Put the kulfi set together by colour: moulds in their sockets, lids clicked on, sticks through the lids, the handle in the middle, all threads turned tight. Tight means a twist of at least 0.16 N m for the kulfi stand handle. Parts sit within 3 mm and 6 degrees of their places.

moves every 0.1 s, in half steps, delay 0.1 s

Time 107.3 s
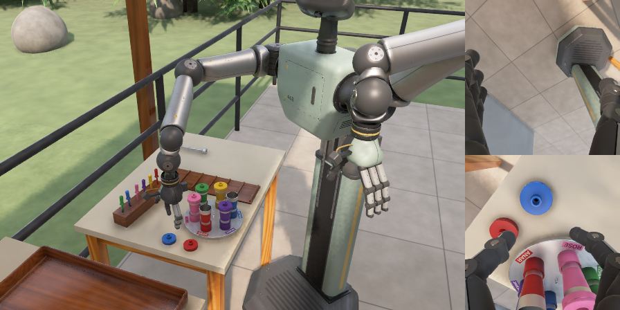C530 R450723521500600500462500592060t500460645i523602629m500538646r477599632e466615584 L573634443501600500450500586126t500576645i523426647m500426647r477426647e641548475

R489528485500524500500
R494520493500514500500
R498508499499506502500
hold
hold
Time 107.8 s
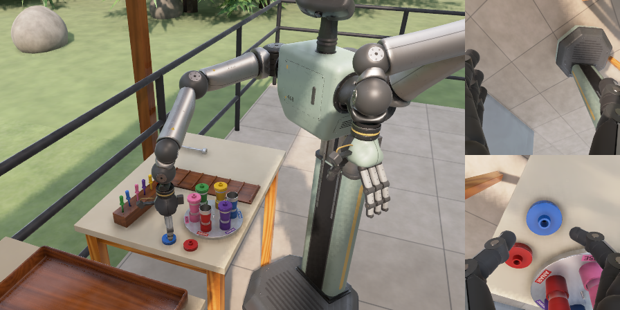C530 R448728518500600500474500597060t500460645i523602629m500538646r477599632e469620580 L573634443501600501450500586126t500576645i523426647m500426647r477426647e641548475

hold
hold
R499514504
R498528506
R500536506
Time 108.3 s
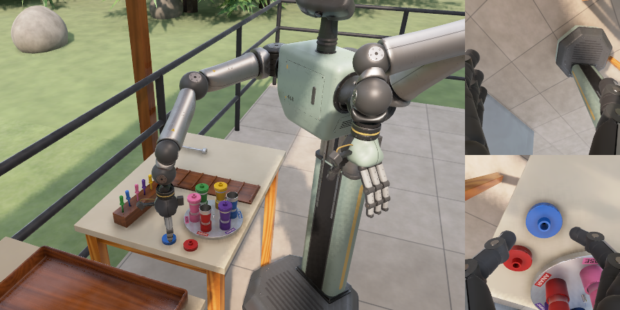C530 R448731518500600500474500596060t500460645i523602629m500538646r477599632e469622580 L573634443501600501450500586126t500576645i523426647m500426647r477426647e641548475

R500536504
R501530503
R501520503
R501508503
hold
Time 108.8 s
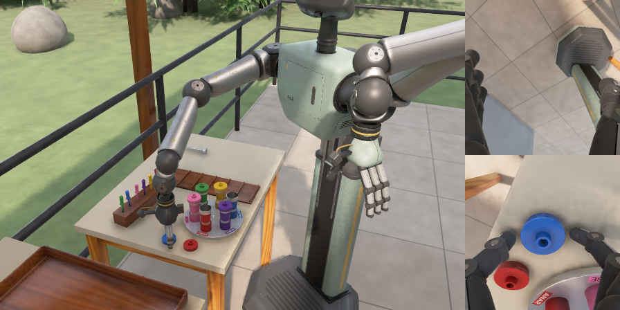C530 R448738518500600500474500596060t500461645i523602629m500538646r477599632e471627578 L573634443501600501450500586126t500576645i523426647m500426647r477426647e641548475

hold
hold
Rt500503500m500497500r500504497
Rt500507500m500493500
Rt500510500m500490500
Rt500501500m500498500
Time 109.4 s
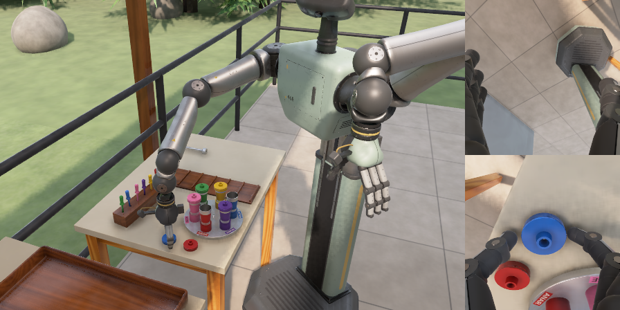C530 R448738518500600500474500596050t500464645i523602629m500533646r477602630e471627578 L573634443501600501450500586126t500576645i523426647m500426647r477426647e641548475

Rt500505499i500498502m500494499r500498501
Rt500507499i500496504m500491498r500494505
R500484504500504500500i500494505r500494505
R502454505500510500500t500508499i500494505m500492499r500494505
R504420506500520500500i500494505m500491499r500494505
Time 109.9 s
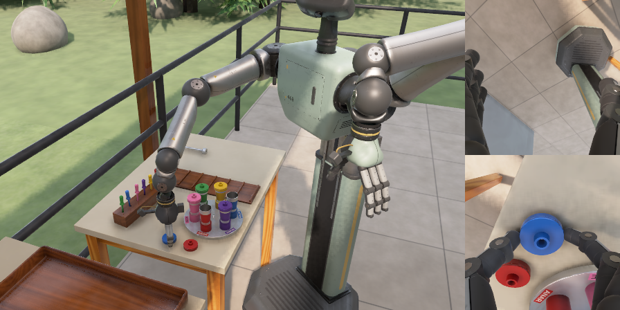C530 R448734519500600500477500597046t500467645i523597634m500530646r477596634e470624580 L572634443501600501450500586126t500576645i523426647m500426647r477426647e641548475

R510402508500530500500i500493505r500493505
R517396511500536500500i500493505m500490498r500493504
R524398516500538500500i500493504r500494504e481442531
R531408521500540500500i500493504r500494504e486434529
R538416524501540498500i500493504r500493504e492428525
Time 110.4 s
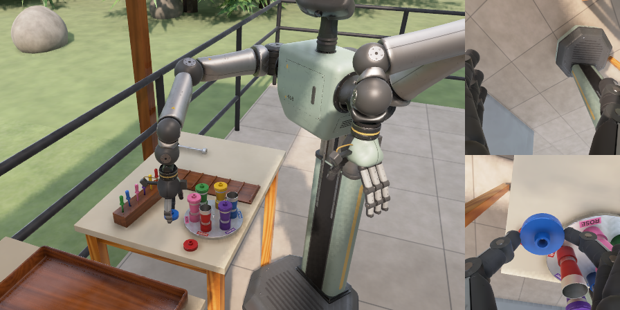C530 R454705522499600499514501599045t500467645i523586641m500530646r477586642e463607590 L573634443501600501450500586126t500576645i523426647m500426647r477426647e641547475

R548428530501538498500i500493504r500497502e493440528
R557436535500538500500e495444530
R564450540500538500500i500496502r500499500e496450531
R570466545501538498500r500500499e500456526
R575480545501540498500e499472525
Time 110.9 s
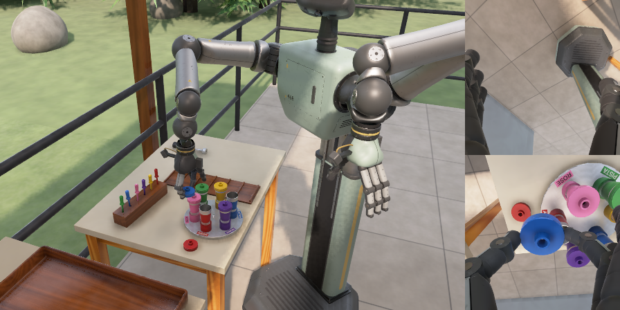C530 R469692531499600500545501589045t500467645i523580645m500530646r477582643e462592599 L573634443501600501450500586126t500576645i523426647m500426647r477426647e641548475

R577490545501540498500i500498500r500497501
R580502547500538500500t500506499r500495502e496496516
R580514547500538500500e500490504
R583526550500538500500e499506497
R585536551501538498500e493528495
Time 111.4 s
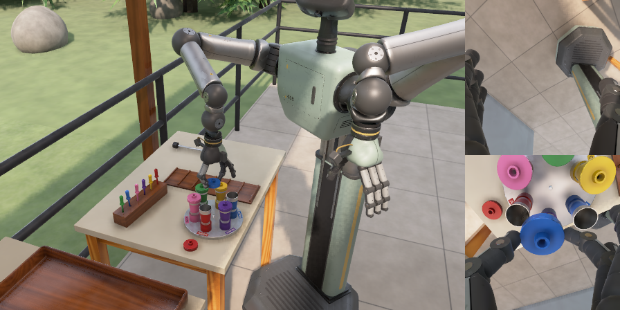C530 R493695545499600500576501565045t500467645i523578645m500530646r477579644e461590602 L573634443501600501450500586126t500576645i523426647m500426647r477426647e641548475

R573542544499534497500e495538490
R554544532498526499500
R532534521500516500500
R512514509
R503502503
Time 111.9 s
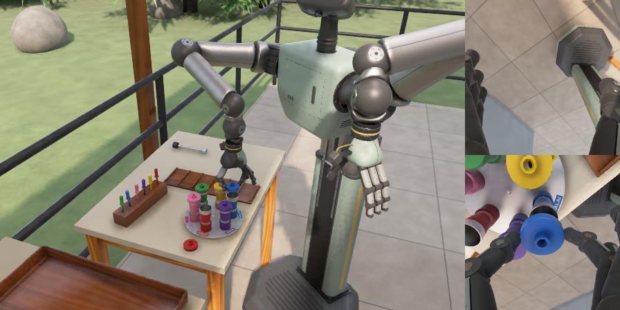C530 R503703550500600500586500551045t500467645i523578645m500530646r477578644e461598599 L573634443501600501450500586126t500576645i523426647m500426647r477426647e641547475

hold
hold
R497504503502500494500
R495512502507502488500
R495520502508502484500
R496524500509500482500
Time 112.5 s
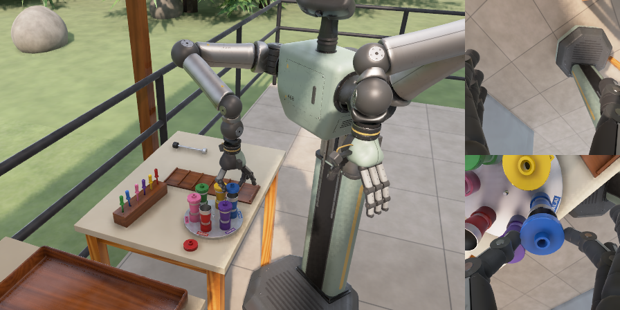C530 R503706550507600504586492550045t500467645i523578645m500530646r477578644e460601601 L573634443501600501450500586126t500576645i523426647m500426647r477426647e641547475

R497524501507500488500
R501520503
R503514503
R504508506497500503500
R506504507494500510500
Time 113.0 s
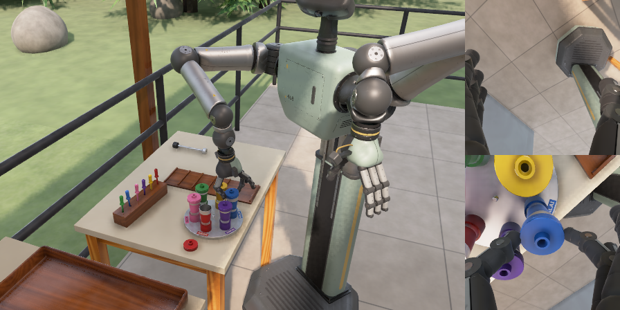C530 R503711550512599506586486550045t500467645i523578645m500530646r477578644e460605601 L573634443501600501450500586126t500576645i523426647m500426647r477426647e641547475

R504506506491500518500
R503508503490498515500
R503510503494500510500
hold
hold
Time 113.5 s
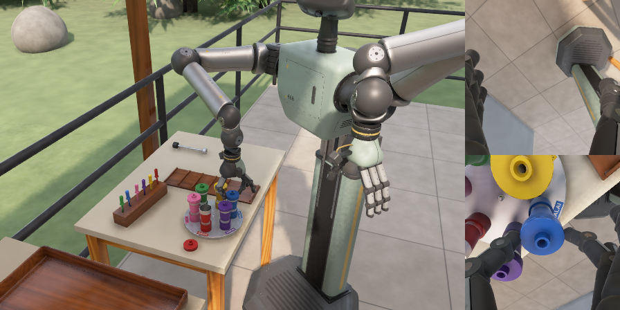C530 R503713551501600501586499550045t500467645i523578645m500530646r477578644e460606599 L573634443501600501450500586126t500576645i523426647m500426647r477426647e641547475

R501502503
hold
Rt500505500m500493499
Rt500502500m500498500
Rt500499500m500501500
hold
Rt500499500
Rt500499500m500501500
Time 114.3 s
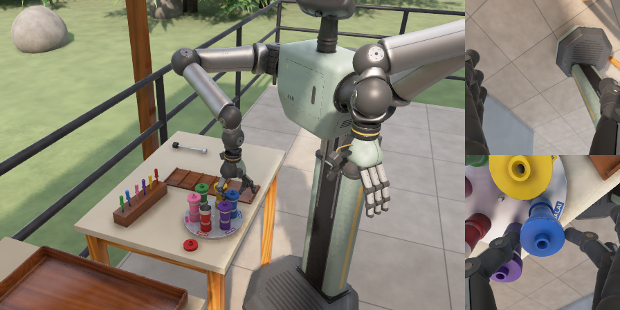C530 R503713551501600501587499550049t500465645i523578645m500532646r477578644e460606599 L573634443501600501450500586126t500576645i523426647m500426647r477426647e641547475

Rt500497500i500503499m500504500r500503499
Rt500493500i500510495m500507500r500510495
Rt500495500i500514493r500514492
Ri500514492m500503500r500514492
R501496503i500512492r500512492
R499480502498502499500i500511492r500510493
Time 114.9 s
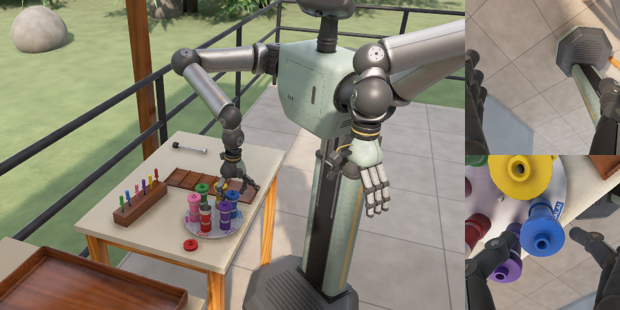C530 R504713551501600501587498550060t500460645i523596635m500538646r477597634e460606598 L573634443501600501450500586126t500576645i523426647m500426647r477426647e641547475

R494464498498508499500
R483462483500518500500i500505496
R471468469500528500500r500503497
R466478461499534502500e504484491
R464486460499536502500e505490487
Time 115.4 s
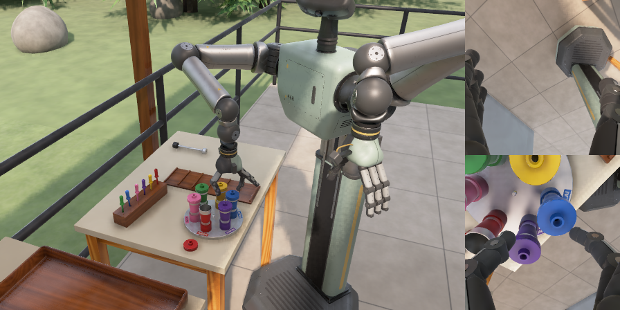C530 R498705544501600500595499532060t500460645i523602629m500538646r477602630e461600599 L573634443501600501450500586126t500576645i523426647m500426647r477426647e641547475

R465490463500536500500e505498487
R466492465500536500500
R467496463499536502500
R468500466499534502500
R468502466499534502500
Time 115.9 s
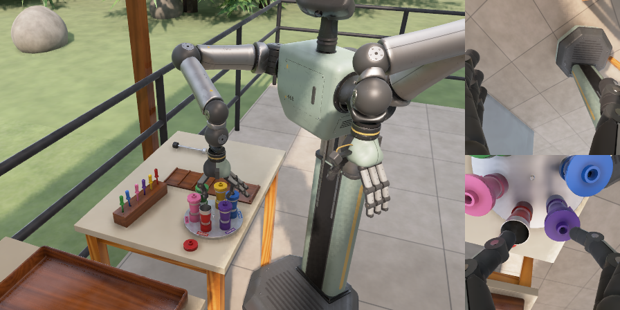C530 R488704533501600500600499498060t500460645i523603629m500538646r477603629e462601595 L573634443501600500450500586126t500576645i523426647m500426647r477426647e641548475

R470502467500536500500
R470506467500536500500
R470508467497534501500
R469510469497536501500
R471514469499536502500
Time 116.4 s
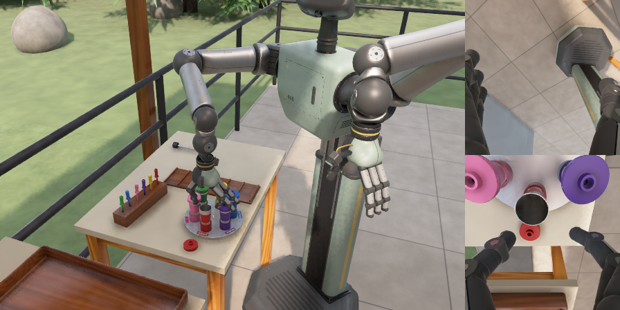C530 R479706524501600499594499465060t500460645i523603629m500538646r477603629e463605590 L573634443501600501450500586126t500576645i523426647m500426647r477426647e641548475

R473518470499534502500
R473522470499534502500
R474526473500536500500
R474530475500536500500e516524470
R476536478499534502500
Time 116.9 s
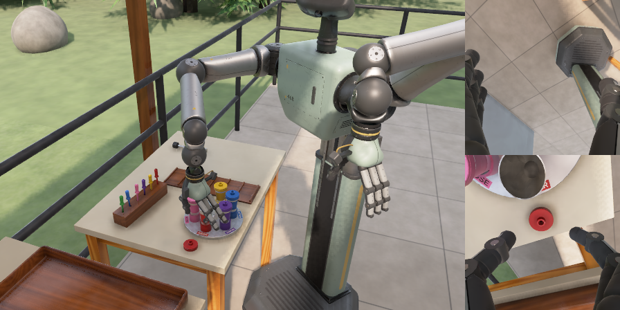C530 R471714514501600500574500433060t500460645i523603629m500538646r477603629e467612582 L573634443501600500450500586126t500576645i523426647m500426647r477426647e641547475

R482542480499534502500
R487550484499534502500
R489552489497532501500
R495542496497526501500
R499530502499518502500
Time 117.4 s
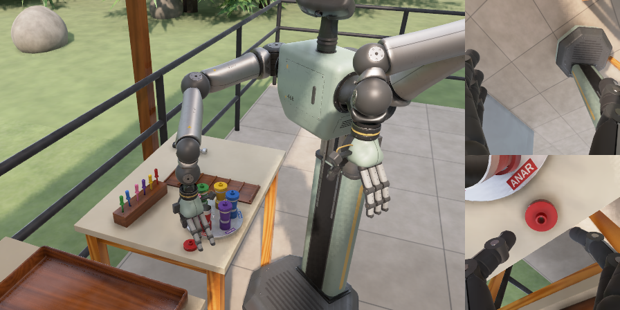C530 R468726511500600500554500416060t500460645i523603629m500538646r477603629e471622577 L573634443501600501450500586126t500576645i523426647m500426647r477426647e641547475

R501514503
R501502503500502500500
hold
hold
R501514503
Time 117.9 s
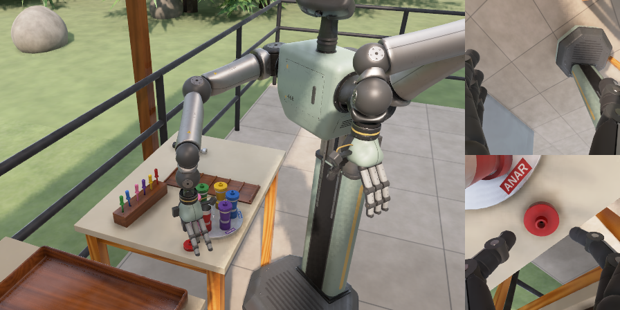C530 R468728510500600500550500414060t500460645i523603629m500538646r477603629e472623577 L573634443501600501450500586126t500576645i523426647m500426647r477426647e641547475

R499530504
R500538504
R500536504
R500528504
R500520504
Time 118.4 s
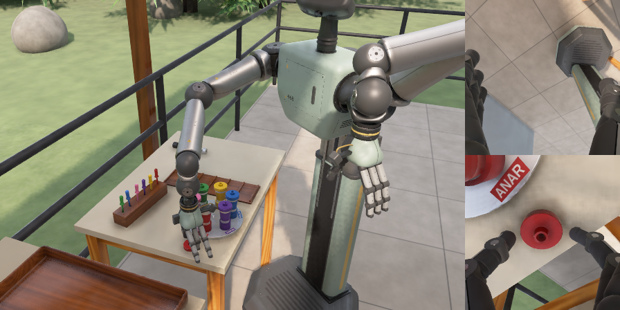C530 R468737511500600500550500414060t500460645i523603629m500538646r477603629e474629575 L573634443501600501450500586126t500576645i523426647m500426647r477426647e641547475

R501510503
Rm500501501
hold
hold
Rt500503500m500497501
Rt500507500m500494501
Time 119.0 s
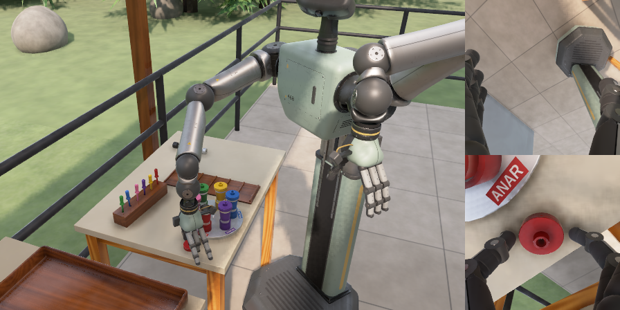C530 R468738511500600500551499414058t500461645i523603629m500537646r477603629e474630576 L573634443501600501450500586126t500576645i523426647m500426647r477426647e641547475

Rt500510500m500490501
Rt500501500m500498500
Rt500504499i500498501m500492499r500497503
Rt500506499i500494505m500488498r500494505
Ri500494505r500494505
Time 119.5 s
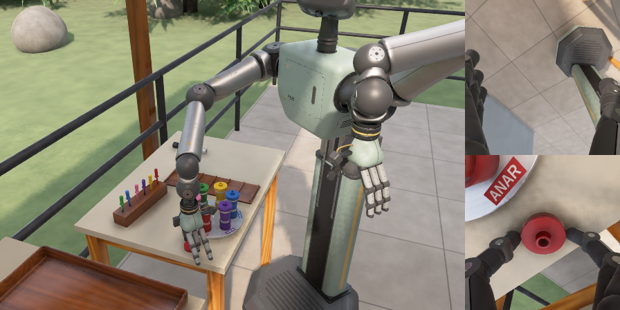C530 R468738510500600499551499414046t500467644i523600631m500532646r477600631e474630576 L573634443501600501450500586126t500576645i523426647m500426647r477426647e641547475

Rt500506499i500494505m500490499r500494505
R500486504500502500500t500506499i500494505m500490499r500494505
R500458506500508500500i500493505r500493505
R503428508501518503500i500493505r500493505e482458512
R509410516501528503500e476446516
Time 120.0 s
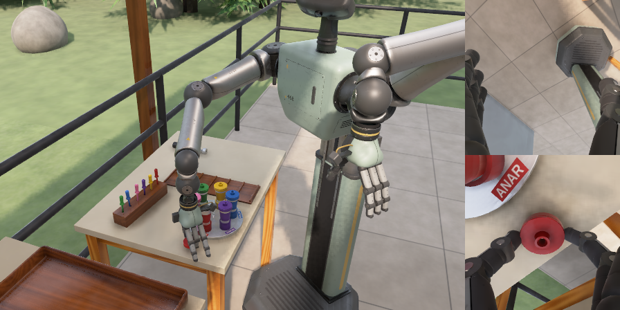C530 R468727512499600500542500409045t500468645i523589640m500530646r477590639e471625578 L572634443501600501450500586126t500576645i523426647m500426647r477426647e641547475

R516404526500534500500i500496502r500494503e473432524
R520406536500536500500e475418526
R528418550502536501500e479416532
R537434564503536499500i500496502r500495503e478436545
R541452566501532498500i500495503r500494503e482448547
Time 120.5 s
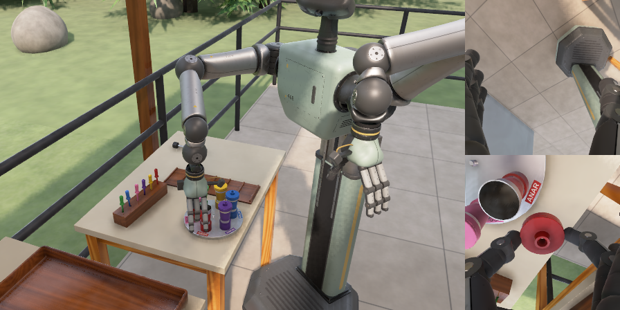C530 R475707522499600501513501401045t500468645i523585642m500530646r477584642e464605588 L573634443501600501450500586126t500576645i523426647m500426647r477426647e641547475

R537474560500524500500e488466536
R524490542500514500500
R510496519501506498500
R502498505
hold
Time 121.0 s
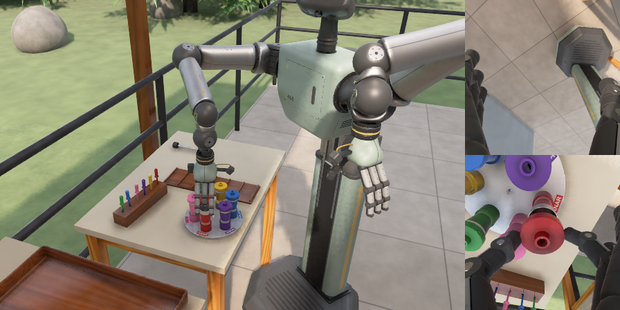C530 R480703531500600501501501400045t500468645i523581644m500530646r477579645e462601595 L573634443501600501450500586126t500576645i523426647m500426647r477426647e641548475

hold
hold
hold
hold
R500500504
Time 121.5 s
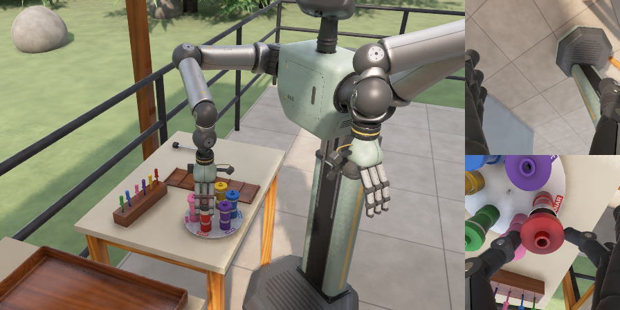C530 R480703531500600501501501400045t500468645i523581644m500530646r477579645e462601595 L573634443501600501450500586126t500576645i523426647m500426647r477426647e641548475

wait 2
R501498503
hold
R500502504496500500500
R500508506489500500500
R499516508481500499500
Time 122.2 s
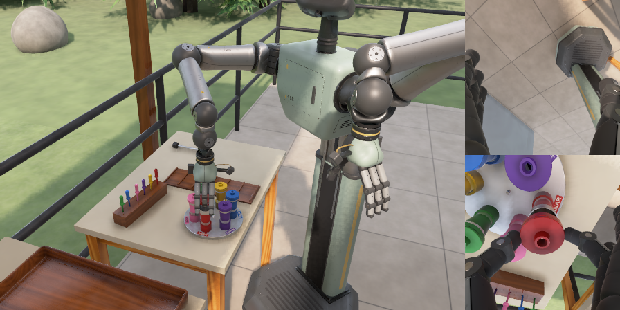C530 R480705531500600495501495400045t500468645i523581644m500530646r477579645e461602597 L573634442501600501450500586126t500576645i523426647m500426647r477426647e641548475

R501520509477500498500
R501522509484500498500
R500520506492500499500
R502516501
R502508494502500501500
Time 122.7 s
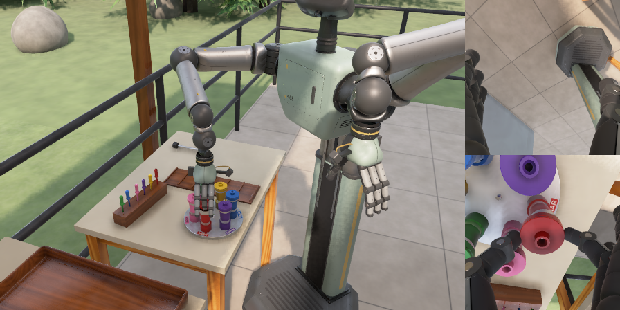C530 R480710532501599486500486401045t500468645i523581644m500530646r477579645e458607606 L573634443501600501450500586126t500576645i523426647m500426647r477426647e641548475

R502504494511500500500
R501506498519500501500
R500508500517500500500
R500508500513500501500
R501506503
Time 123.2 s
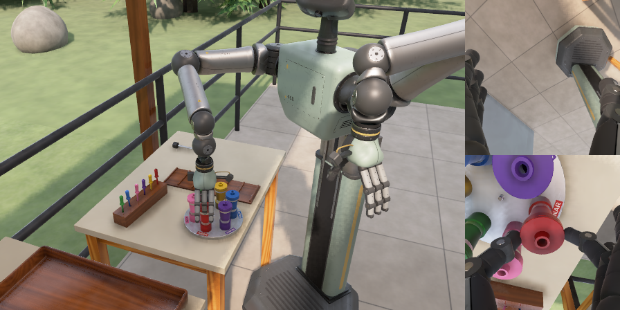C530 R480712531501600498501498400045t500468645i523581644m500530646r477579645e461607596 L573634442501600501450500586126t500576645i523426647m500426647r477426647e641548475

hold
hold
hold
Rt500505499m500493498r500499500
Rt500502500m500497500
Rt500499500m500501500r500501500
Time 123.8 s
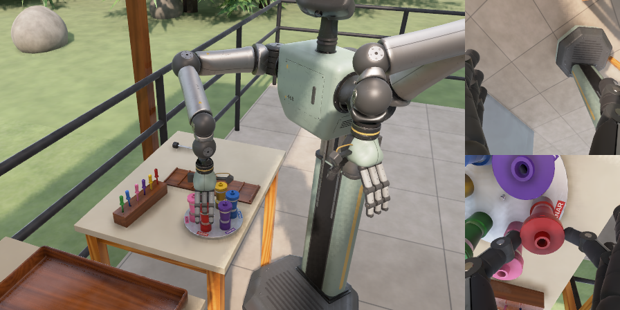C530 R480713531500600499501499400045t500468645i523581644m500531646r477578645e461607595 L573634443501600501450500586126t500576645i523426647m500426647r477426647e641548475

Rr500501500
Rt500499500
Rt500499500m500501500
Rt500496500m500503500
Rm500503500
Rt500498500i500504498r500504498
Rt500499500i500512493r500513492
R499496502i500512492r500515491
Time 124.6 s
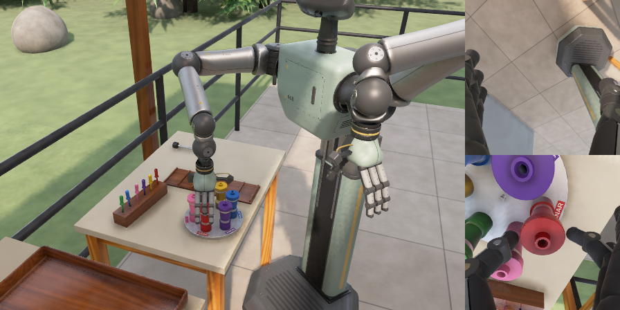C530 R480713531500600499501499400053t500464645i523586642m500535646r477583643e461607595 L573634443501600501450500586126t500576645i523426647m500426647r477426647e641548475

R499480502i500509493r500515490
R501462503i500504496r500512491
R501458503i500512490r500508493e501470503
R501464503r500505496
R501478503i500511491r500503498
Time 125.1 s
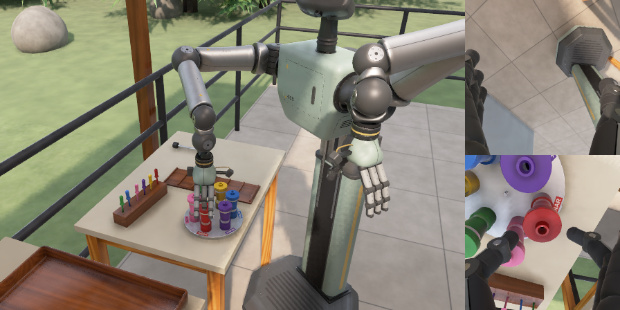C530 R480705531500600499501499400053t500464645i523597634m500535646r477601630e461602596 L573634443501600501450500586126t500576645i523426647m500426647r477426647e641548475

Ri500507494
Ri500504496
Ri500501499
Rt500509500m500491500
Rt500517502m500492503
